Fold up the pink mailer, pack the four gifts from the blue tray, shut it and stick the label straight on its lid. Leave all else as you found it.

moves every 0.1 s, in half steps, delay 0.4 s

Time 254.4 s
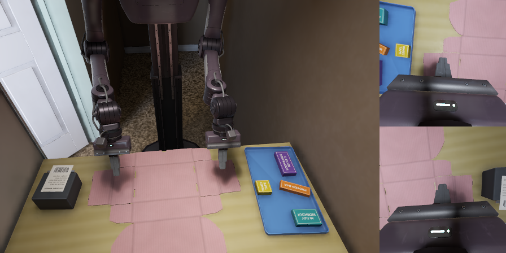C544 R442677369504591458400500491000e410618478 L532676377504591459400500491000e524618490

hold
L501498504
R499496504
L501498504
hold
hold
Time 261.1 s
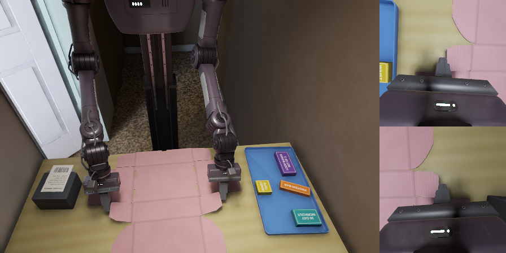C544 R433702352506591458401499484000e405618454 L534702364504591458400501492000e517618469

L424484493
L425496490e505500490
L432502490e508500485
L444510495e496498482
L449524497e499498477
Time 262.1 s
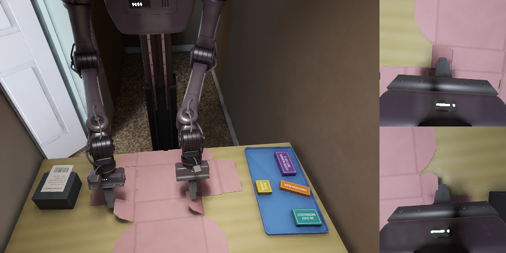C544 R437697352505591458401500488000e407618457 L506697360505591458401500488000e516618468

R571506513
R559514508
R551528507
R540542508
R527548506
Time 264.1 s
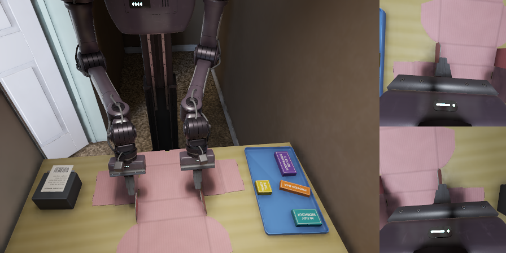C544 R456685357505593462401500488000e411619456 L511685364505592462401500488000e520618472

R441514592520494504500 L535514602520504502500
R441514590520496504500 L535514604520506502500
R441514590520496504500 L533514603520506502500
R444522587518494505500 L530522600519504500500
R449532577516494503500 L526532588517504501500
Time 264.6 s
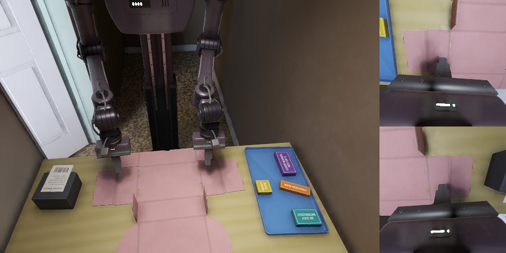C544 R438687384503598482402500482000e406617475 L522687393502598482400500493000e522617490

R470540550511498503500 L518540555511504501500
R490540520 L507540521
R496522501 L501524504502500499500
R500506500
R501500502
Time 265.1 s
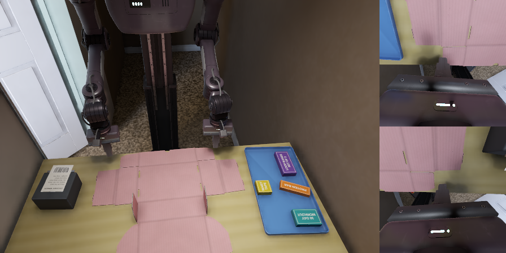C544 R424692405501600498402500478000e408612491 L530692418500600497400500498000e520612504

hold
hold
hold
R501500502
L501500502
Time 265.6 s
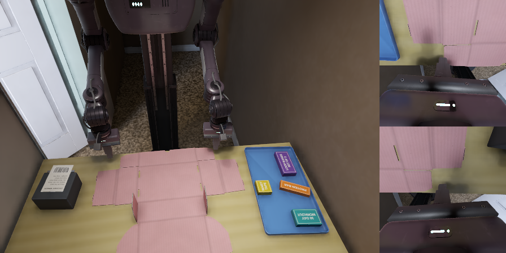C544 R423698407500600500402500478000e407612491 L531698420500600500400500499000e519612504

R499500503
hold
hold
hold
R509514501 L505514503
R518528503500498500500 L512528505500498500500
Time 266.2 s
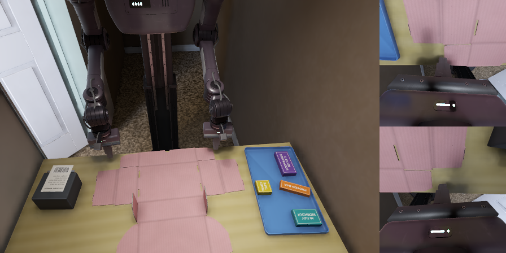C544 R423698407500600500402500478000e407612491 L531698420500600500400500499000e519612504

R520534502 L514534506
R517532501 L513534506
R511528503 L508528504
R508522504 L500522500
R507512502 L492512501
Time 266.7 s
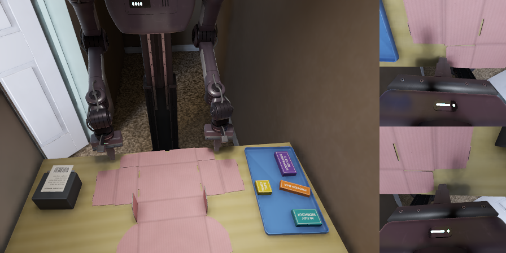C544 R425702408500600500403500477000e406612489 L533702421500600500400500498000e518612503

R509504503 L487502500
R514502504 L485502500
R518502505497498499500 L487502500498500501500
R514496504484500495500 L489496499484500501500
R511490503470500491500 L491490499468500500500
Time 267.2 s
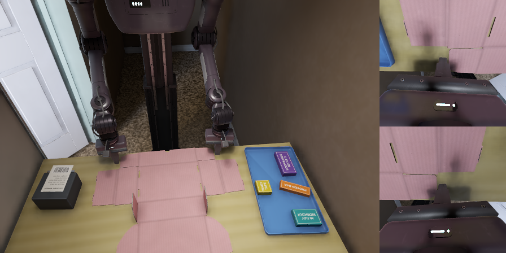C544 R427708408499600500403499477000e406613486 L534708421500600500400500498000e517613500

R509486503465498488500 L492486501462502500500e474468550
R510486505462498487500 L488486502460502500500e487468550
R511486503463498489500 L487488500460502500500
R513484502465500490500 L487486498463500501500
R518476503479510492500 L485476499477490501500e488476529
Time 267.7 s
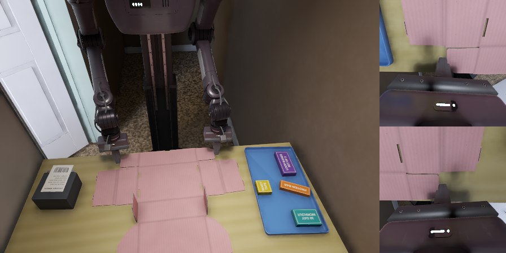C544 R429707408502599485402499478000e403611491 L533707421502599485400501497000e514610505

R520468504492518496500 L480468498492482502500e495482523
R527466504497512497500 L473468496497486503500e493486517
R528470503499504498500 L469468495e494488514
R522482503 L454468494e509490516
L438470490e510492512
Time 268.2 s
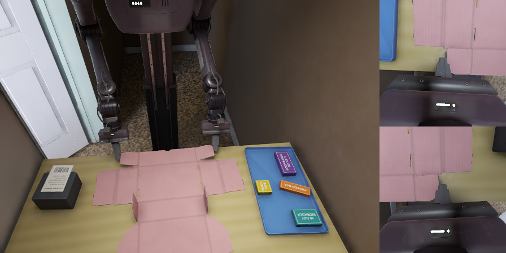C544 R430702408506591459401499484000e399604501 L531702421505591458400501491000e511603516

L424484491
L422496487
L431502487e503512489
L440512490e512516486
L450528495e508518480
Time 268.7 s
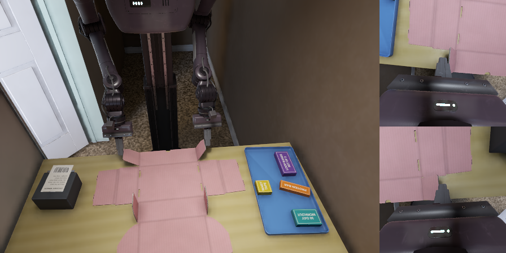C544 R434697409504591458401499488000e402603504 L520693420506590458401500487000e512599521

R505496503 L458540494e517522474
R525484505 L474548498e517522474
R549474508 L489546499
R566480510 L496528501
R573490510 L499510503
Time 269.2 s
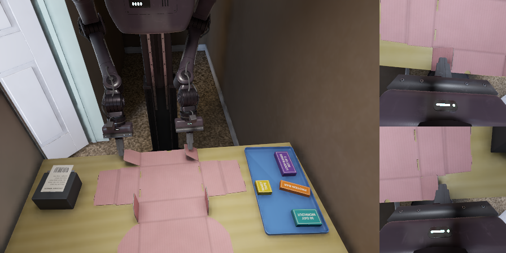C544 R434697409505591458401500488000e402603504 L503698417506590458401500487000e511602517

R571506511 L499510504
R561514508
R551528507
R542544506
R527550504
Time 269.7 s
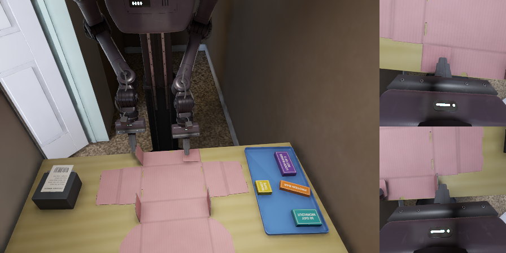C544 R449693411505591458401500488000e407604504 L501704417506590457401500487000e513606513

R513546502
R504528501
R500510500
hold
hold
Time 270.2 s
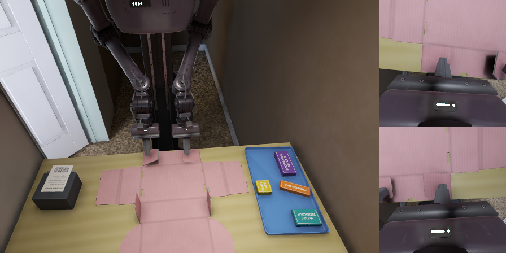C544 R460702412505591458401500488000e415608499 L501704417505590457401500487000e513606513

R496486499 L502496506
R491468499 L506478504
R484444495 L517446501502500499500
R477424493502500499500 L525422500504500501500
R468418485506500500500 L535416497506500500500
R462426474511498501540 L542426487509502501540
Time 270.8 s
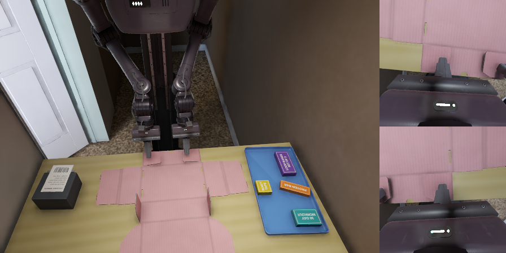C544 R461704412505591458401500488000e416608498 L501704417505590457401500487000e513605513

R460458448515496501540 L552458460516504503540
R460490420518494503540 L561490434520506502540
R461506410522492503540 L566506424520508504540
R454510414524492503540 L570510429523508505540
R439514429526492502540 L578514450525508505540
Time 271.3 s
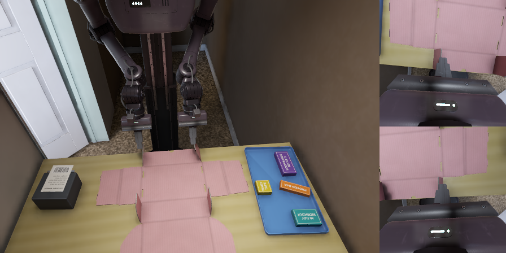C544 R454687410505592461401500487000e411606502 L507687416505592461401500487000e516602518

R428520445527494504540 L584520469527508504540
R426532461527494504540 L583532484527506504540
R432544471524496503540 L573542491524504503533
R457544484513498502539 L546544498515502501500
R482538495504498501500 L519538500
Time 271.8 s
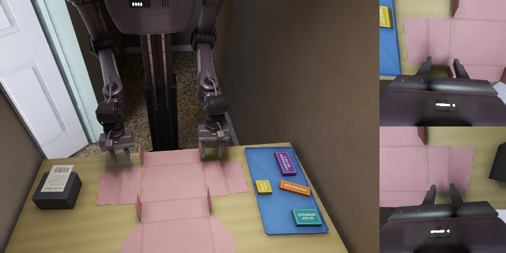C544 R442685388505598481402501481035e417615482 L525685399500598480400498494055e516614495

R494522502 L503522503
hold
hold
L500498500500500500500
hold
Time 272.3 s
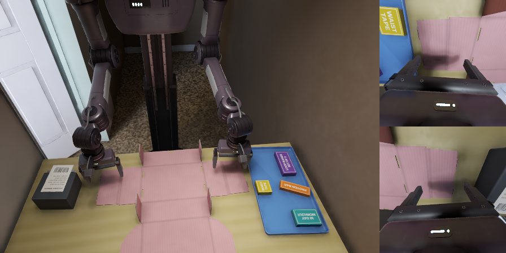C544 R425697379504600501403504477110e421618467 L543697394496600500400496498110e520618479

hold
hold
R508514504500502500500 L506514500
R514528506 L514530498500502500500
R518534503500502500500 L517534495
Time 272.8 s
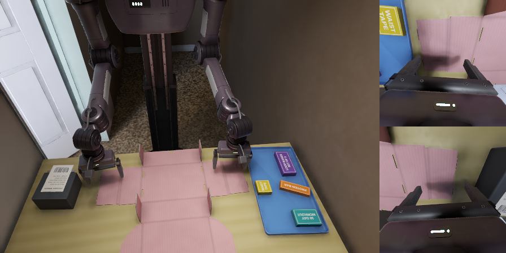C544 R425698380504600501403504477110e421618466 L543698394496600500400496498110e520618478

R517532501 L517532495500502500500
R511528503 L508528498
R506522504 L500522500
R505512503 L494510502
R508504504 L490504501
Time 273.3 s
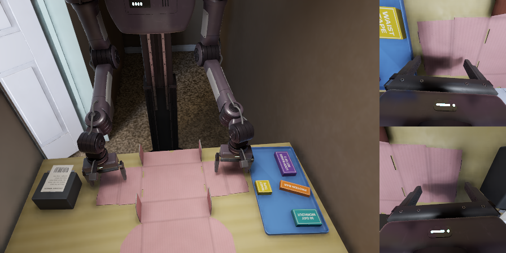C544 R428703380504600501403504478110e422618465 L546703394496600500400496499110e521618475

R509504503500500500500 L487504500
R512502505499500498500 L487502500498500501500
R509500503493500498500 L490500501492500501500
R508498504485500499500 L492498501485500499500
R506496504480500498500 L492496502482500495500
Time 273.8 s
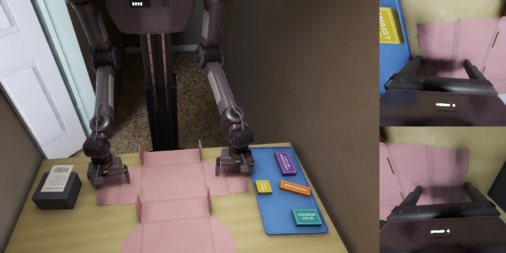C544 R430707380503600500402503479110e422618463 L546707393497600500400497499110e522618473

R506494504480500498500 L492494502480500496500
R508494504481500500500 L492494501480500496500
R507494502481500500500 L492494501482500495500
R507496502480500498500 L492496501482500495500
R507496502479500498500e512492532 L491496499480500498500e490494528
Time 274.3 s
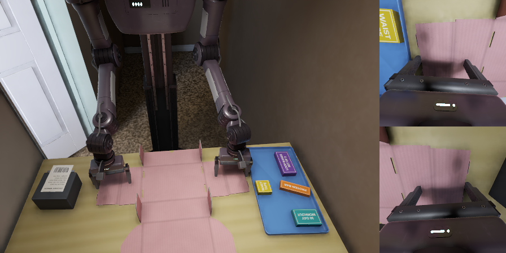C544 R431707380503600491402501479110e423618469 L545707393500600491400499499110e519618478

R507494502479500498500 L491496499480500498500
R507494502480500498500e494494527 L491494499480500496500
R506494500480500498500e478496524 L491494499480500496500
R508492499482500497500 L489492499482500497500e500494525
R515480500489500497500 L484480497489500499500e510494526
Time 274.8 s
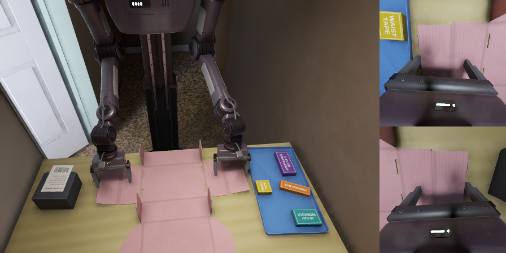C544 R431706380502596472402496480110e424616477 L545706392504596473400504498110e515617486

R525466500 L477466493e504496520
R534458502 L468460491e494494514
R541456504 L460456494
R549444508 L450444495499504504500
R554432510503496495500 L444432495500504506500e507494527
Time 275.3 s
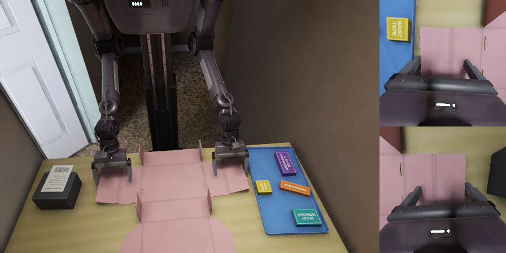C544 R432703380501591457402493483110e421615484 L544703392509591458400507496110e515615493

R561432512502496493500 L436432495500504506500e516494524
R569442512502496493467 L431442495500504506467e509496514
R570464509 L432464492500502506500
R565482506501496496460e499506484 L434484492500502506460
R554494506500496494460e498506486 L443494491499504504460
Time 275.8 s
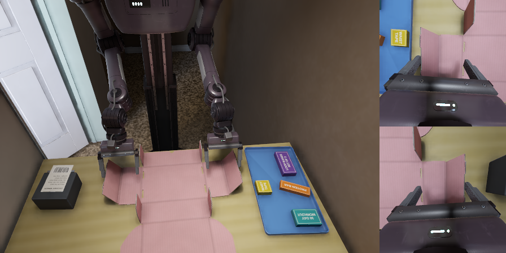C544 R440691380502590457402493482110e423613487 L536691390507590458400506496110e514613498

R548498506501498496460e505504488 L449496491499502504460
R551500507501498497460e497508478 L449500493499502503460
R551502507501498497463e494508475 L450504495501502502473
R531504505 L468504498
L487500500
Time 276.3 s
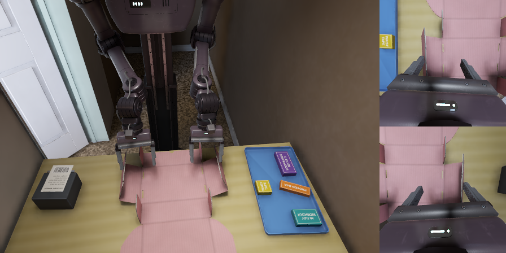C544 R459680382507591458402498479096e423614485 L518681388502591458400501499086e516613499

hold
R499498503
hold
hold
hold
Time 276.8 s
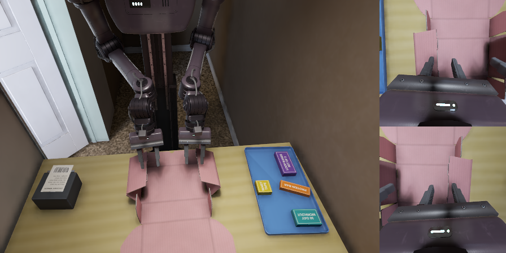C544 R469681382509591459402500478044e423615480 L508681387500591458400500500044e515614497

R501500502e479506488
Re457510476
Re454508473
Re455506472
R479488498499496498500e445500486 L520488504499498496500
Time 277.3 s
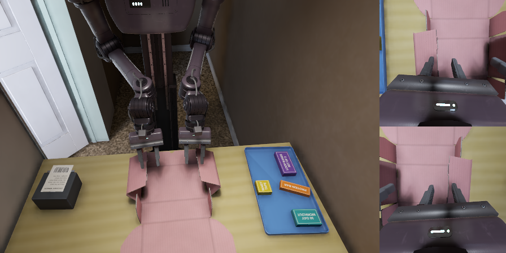C544 R469681383509591459402500478044e423615481 L508681387500591458400500500044e515614497

R444472497499490498500e449492518 L558470511498496494500
R427462494503484495500 L583460516497494490500
R422462493504482494500 L589460516494494487500
R422466487509480495500 L579468523488494487500
R425474482513478496500 L562482537482492489500
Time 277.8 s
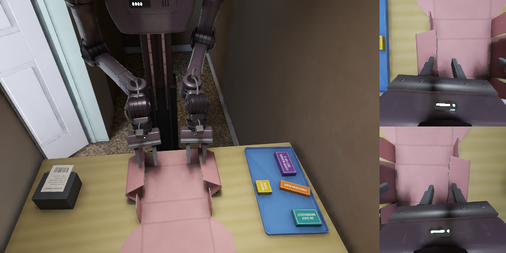C544 R465679382510591459403500476044e409617475 L512679387502591458400502499044e516614498

R456492474519488500500 L529504552479494494500
R502514461523504507500 L487522565479498500500
R528524449525514511500 L462532573480500502500
R534526447525518513500 L456532573480500504500
R537524450523518514500 L457532575480500504500
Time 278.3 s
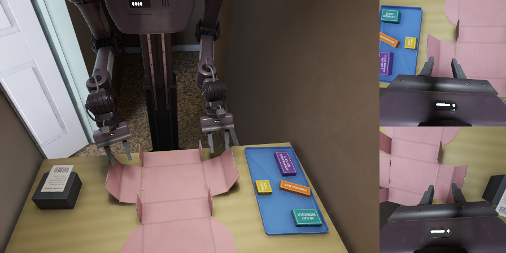C544 R444671379520593470408507461044e419614486 L532671394514585448401511492044e521610508

R539522452523518514500 L459534576480500504500
R540522454523518512500 L459534576481500506500
R540520454523518512500 L460530572481500506500
R532518462518514509500 L468524558484500503500
R521512474513510506500 L477518541488500502500
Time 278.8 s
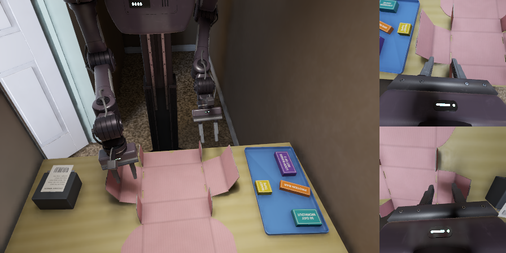C544 R452678365508599491403505475044e420619458 L522680414511574434401506490044e519595527

R512506490 L486510523
R503500497503502501500 L495502510498500501500
hold
R499498503
hold
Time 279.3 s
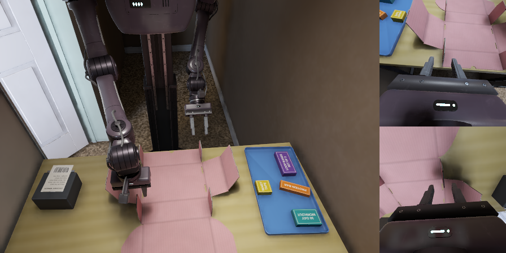C544 R461682354499600508401500489044e428613433 L514688430508565424401500489044e519587533

R501506502 L501504496
R502518499497498499483 L501510485500498500483
R502530499 L502518474
R501538502500500500500 L502526468
R501536502 L503524472
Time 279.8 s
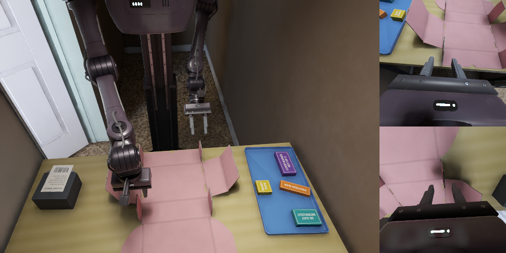C544 R461682354499600509401500489044e429612432 L514687430508564424401500489044e519587534

R501524502 L503516482
R499510503 L500508494
hold
hold
R499498503500500500473 L500498500500500500473
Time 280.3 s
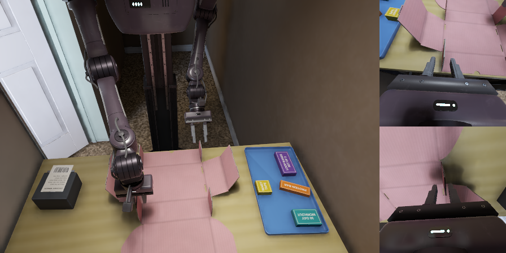C544 R462692354499600509401500489027e430611430 L515693423509564424401500488030e518594528

hold
hold
hold
hold
hold
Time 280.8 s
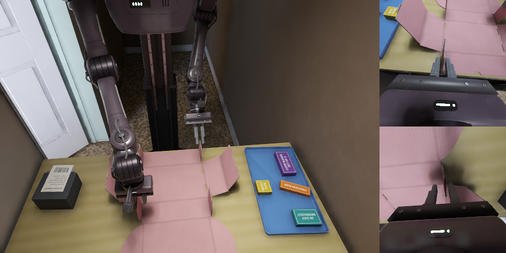C544 R461692354499600509401500489027e430611429 L515694422509564424401500488006e518595527

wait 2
R499498504494500500508 L499494498509500501508
R499496509486500502500 L499490492520500502500
R500496513480500502500 L500488487528500503500
R500496515475500502500 L503486482533500504500
R499496517472500503500 L502486480533500506508
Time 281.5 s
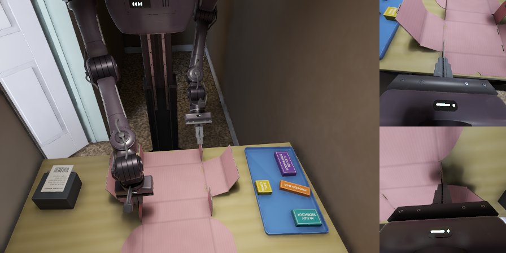C544 R461692354499600509401500489001e430611429 L515694422509564424401500488002e518595527

R502496518472500503508 L502488479533498506500
R504496518473500502500 L503488476535498505500
R504498518473500502500 L502490474535500505500
R502498520472500503508e451502518 L500492475533500506500
R504498524471502501500e451500511 L500492473533498506500
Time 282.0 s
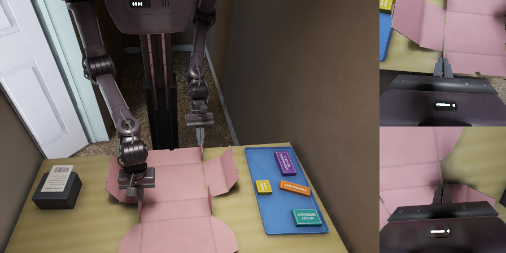C544 R462691357496599488401494490002e423616441 L515691418507583444401500489003e516597525

R505502523471502501500 L502494472533498506500
R505504523471502501500 L501496470532498507500
R508504525473502502500 L500500468532498507500
R506506525479502500500 L502504466529498505500
R506508525490504501500 L504508459518498503508
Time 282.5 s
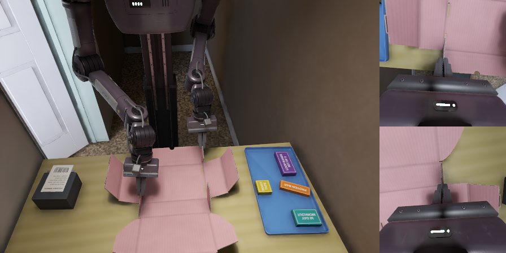C544 R462691361491592461401488495002e410617447 L516689412503597477401501489003e517608510

R507510527498506501500 L504516453
R505516530503506497508 L504522453496498501508
R504520532506504494500 L503528457
R503526535508504491508 L502528466
R502530533507502489500 L500528475
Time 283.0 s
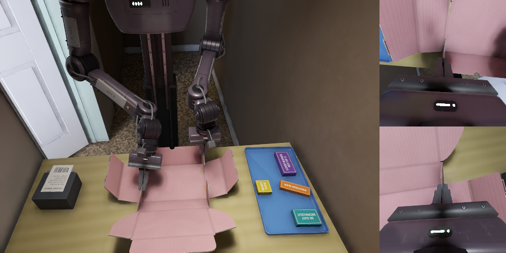C544 R462692366486579441401485503003e406617447 L517688404500600507401501489003e526617486

R501534529507502489500 L501522483
R500538525507500489508
R498540520507500489500
R498538513505500490508
R501530510503498491500
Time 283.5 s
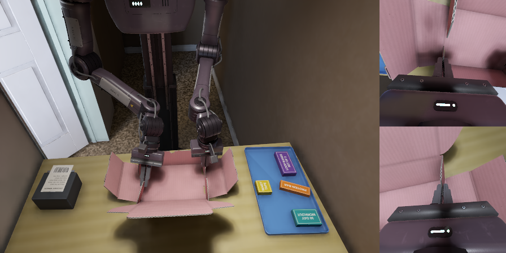C544 R463695372486579441401490510004e407618450 L518693394499600506401500489003e521618476

R500522506504498492500
R499512504503498495500
hold
R497510503499498498508
hold
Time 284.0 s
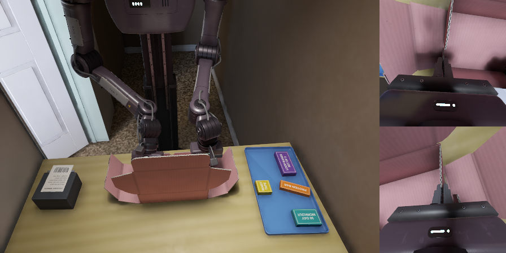C544 R462703376492581442401498512004e407618456 L518695393499600506401500489003e520618475

hold
hold
hold
hold
L500500500500500500500
hold
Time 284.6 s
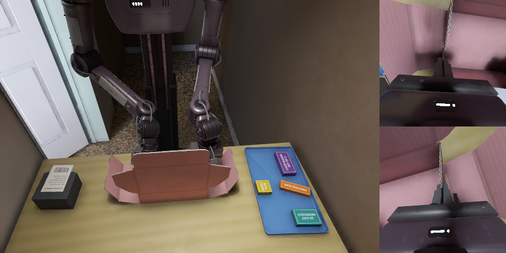C544 R463703377493582443401500511003e406618456 L518695393499600505401500489003e520618475

hold
hold
L500500500500500500520
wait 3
R498508501499500498500
L499498503
L499494503
L501482502499498498500
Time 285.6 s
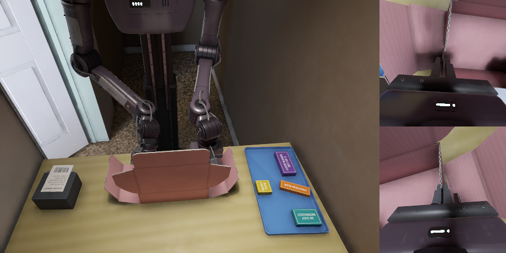C544 R462703377493582443401500511003e406618456 L518695393499600505401499489018e520618475

L503462501
L503434501
L504428501
L503460501
L501490502e503500510
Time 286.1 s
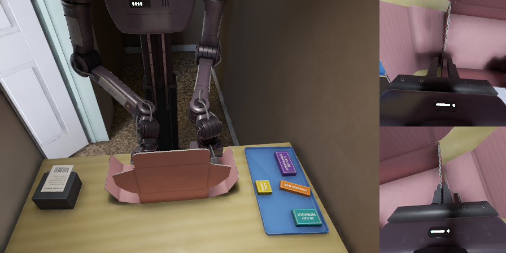C544 R462703377493582443401499511003e406618456 L518693393499600505401500488023e521618476

Le496500514
L499500503498500501500
hold
L517488501496500499478
L551470503491500499500
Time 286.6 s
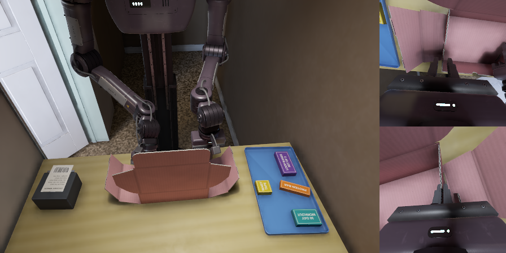C544 R462703377493582443401499511003e406618456 L519681393500600505401500488023e528619478

L579464504485500499500
L592474504482500497500
L594486504482500495500
L595494503480500496500
L576520501484500497500e458496501
